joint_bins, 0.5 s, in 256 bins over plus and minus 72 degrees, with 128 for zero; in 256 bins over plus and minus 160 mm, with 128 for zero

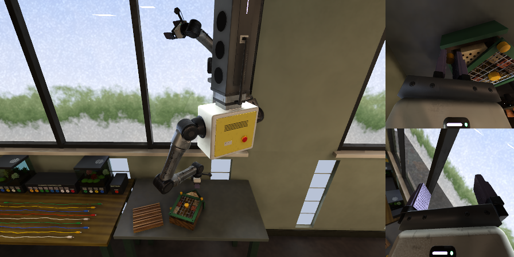R joints 142 -8 -60 60 56 -75 17, 400 175 1212, 90 44 -1, 36 -72 59, 94. L joints 1 29 -67 110 12 -83 -49, 183 99 128, 0 0 -100, -89 45 0, 17. Torso joints 702. Base. Camera -836 609 1189, 81 -38 -44, -42 -91 0

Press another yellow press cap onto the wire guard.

128 128 128 128 128 128 128 255 115 159 131 144 128 146 131 0 128 128 128 128
